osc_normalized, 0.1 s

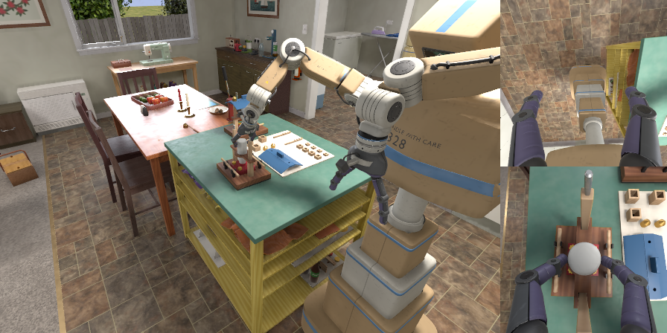R 323 -653 177, -2 -50 -87, -100 3 0, 50, tips 0 -33 146, 0 33 146. L 408 41 344, 0 0 -100, 0 -100 0, 126, tips 0 75 146, 0 -74 147. Base. Camera 892 342 768, -44 -72 -53, -85 53 -2

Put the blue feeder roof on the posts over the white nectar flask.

[-0.002, 0.032, 0.035, 0.000, 0.000, 0.000, 0.11, 0.000, 0.000, 0.000, 0.000, 0.000, 0.000, 0.000, 0.000, 0.000, 0.000, 0.000, 0.000, -1.00, 0.000, 0.000, 0.000, 0.000, 0.000, 0.000, 0.000, 0.000, 0.000]
